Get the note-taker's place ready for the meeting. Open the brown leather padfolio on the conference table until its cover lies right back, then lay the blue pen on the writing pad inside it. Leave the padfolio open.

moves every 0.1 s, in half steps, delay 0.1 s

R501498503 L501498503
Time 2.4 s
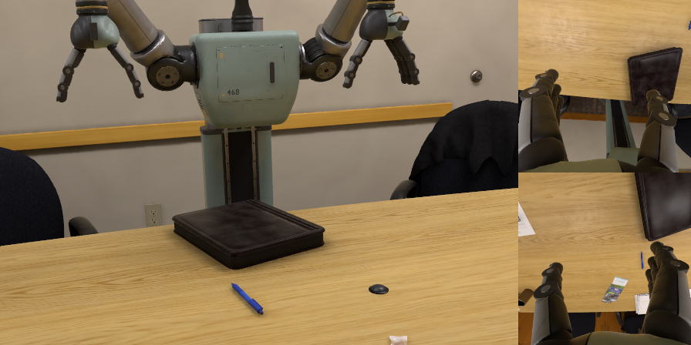C513 R415521523500600500597500525126t500425645i523574647m500574647r477574647e395450597 L560521553500600500403500475126t500576645i523426647m500426647r477426647e575448629

Ri500503499r500503499
Ri500511495r500511495
Ri500517491r500517491
Ri500521487r500521487
Ri500517489r500517489
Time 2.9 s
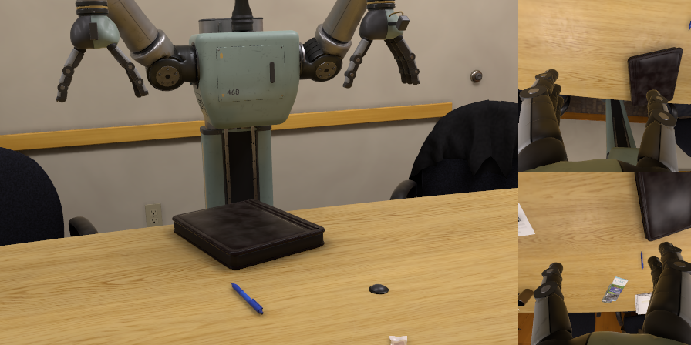C513 R415521523500600500597500525126t500425645i523589639m500574647r477589639e395450597 L560521553500600500403500475126t500576645i523426647m500426647r477426647e575448629

Ri500511492r500511492
Ri500507494r500507494
hold
hold
R489502513t500504500m500496500e491498508 L496506507497498501500t500496500i500504500m500504500r500504500
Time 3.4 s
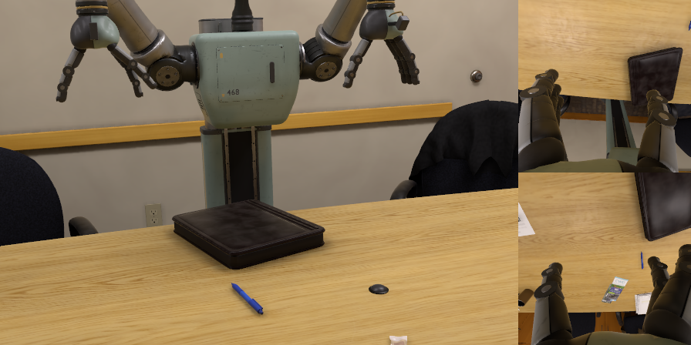C513 R415521523500600500597500525126t500424645i523602630m500574647r477602630e395450597 L560521553500600500403500475126t500576645i523426647m500426647r477426647e575448629

R472510526499498497500t500507500m500493500e474494527 L489514513496498505500t500493500i500507500m500507500r500507500e524506510
R450518542498496493500t500510500m500490500e452494547 L483524519494496511500t500490500i500510500m500510500r500510500e543514517
R432526557499496491500t500511500m500490500e438500559 L475532523493494514500t500489500i500510500m500510500r500510500
R425534563501496492500t500509500m500490500e428510562 L472538526492492516500t500491500i500511500m500511500r500511500
R425540563501496492500t500508499m500490499e427522558 L470540526490492516500t500492500i500511500m500511500r500511500
